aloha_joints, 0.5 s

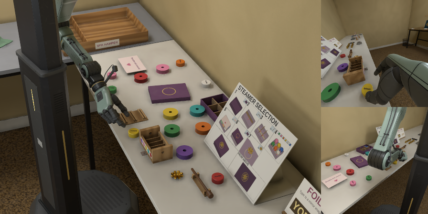R joints 93 -46 125 -2 -26 59, 108 -270 83, 47 -48 -74, -71 -70 0, 38, tips 19 17 149, 19 95 150, 8 53 90, -13 48 80. Torso joints 736. Base. Camera -875 -1869 1390, 49 67 -55, 80 -59 0
[1.615, -0.796, 2.187, -0.040, -0.456, 1.030, 0.33, 0.019, 0.017, 0.149, 0.019, 0.095, 0.150, 0.008, 0.053, 0.090, -0.013, 0.048, 0.080, 0.736, 0.000, 0.000, 0.000]

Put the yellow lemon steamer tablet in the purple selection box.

[1.355, -0.708, 2.058, -0.499, -0.484, 1.600, 0.33, 0.019, 0.017, 0.149, 0.019, 0.096, 0.150, 0.008, 0.053, 0.090, -0.013, 0.048, 0.079, 0.736, 0.000, 0.000, 0.000]
